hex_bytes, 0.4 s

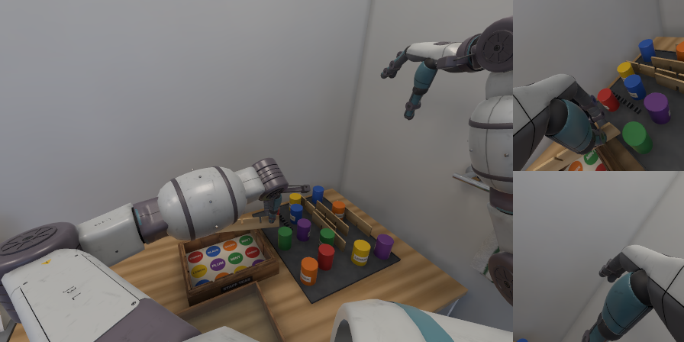R 370 124 645, -7 82 57, -11 -57 81, 119, tips 21 -14 152, 30 130 154, 6 130 155. L 34 517 631, 0 100 3, 6 3 -100, 0, tips 22 -49 153, 34 -69 154, 9 -69 154. Base. Camera 663, -1 48 88, 100 3 0

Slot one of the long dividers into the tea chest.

8008008008008008000008008008008008008008008008005287CC81E8627E14CBFFF800800800800800800800800800800800800
